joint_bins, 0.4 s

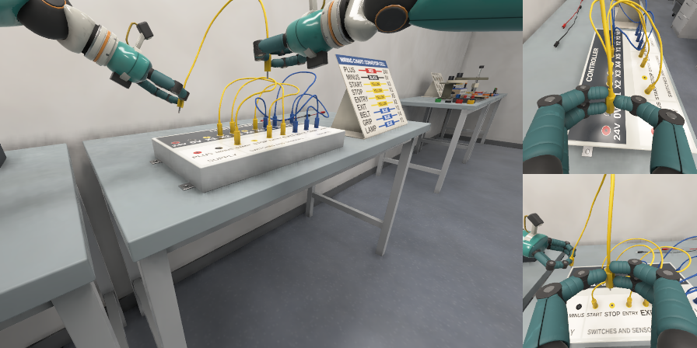R joints 86 54 -58 99 28 -27 143, 686 -10 1025, 75 63 -21, 65 -76 1, 5, tips 0 -13 130, 12 8 130, -12 11 131. L joints 89 66 -66 77 113 -34 60, 717 175 947, 56 -61 -56, -74 -67 0, 6, tips 0 13 129, 12 -10 131, -12 -11 131. Torso joints 418. Base. Head 0 23. Camera 193 0 985, 92 0 -39, 0 -100 0

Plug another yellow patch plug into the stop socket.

96 112 137 117 99 140 125 0 128 128 128 128 128 128 128 128 128 89 111 168 121 155 155 71 0 128 128 128 128 128 128 128 128 128 127 128 128 128 128 128
